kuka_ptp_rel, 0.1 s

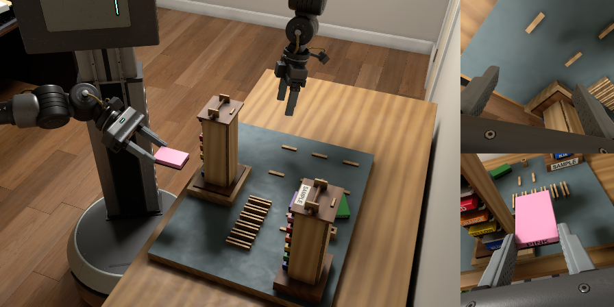R joints 59 14 -92 115 -13 -49 -105, 443 146 997, 44 77 -47, 86 -51 -2, 47. L joints 73 100 -81 130 -70 2 29, 293 499 1001, 14 -17 -98, 99 -1 14, 85. Torso joints 813. Base. Camera 1374 189 1756, -76 11 -64, 15 99 0

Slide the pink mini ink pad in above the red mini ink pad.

R: PTP_REL {A1 0.21, A2 -1.95, A3 0.04, A4 2.72, A5 -2.70, A6 -4.37, A7 3.24}
R: GRIP(41.2)
L: PTP_REL {A1 -0.01, A2 -0.04, A3 -0.01, A4 -0.06, A5 -0.01, A6 0.01, A7 -0.02}
